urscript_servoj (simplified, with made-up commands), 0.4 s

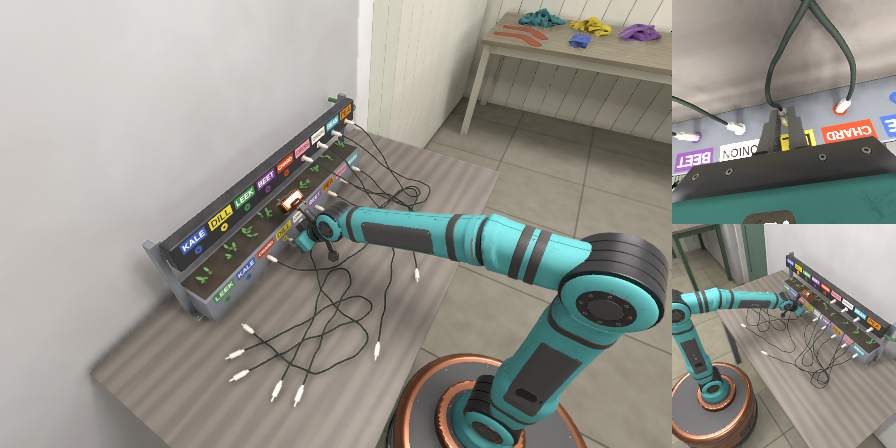R joints -12 -3 117 8 24 -11, 730 149 50, 65 20 -74, -29 96 0, 11. Camera 128 497 833, 53 -45 -72, -66 -75 -2
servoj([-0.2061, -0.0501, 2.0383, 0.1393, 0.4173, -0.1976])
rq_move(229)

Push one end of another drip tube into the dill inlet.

servoj([-0.2107, -0.0318, 2.0184, 0.0993, 0.4448, -0.1540])
rq_move(255)
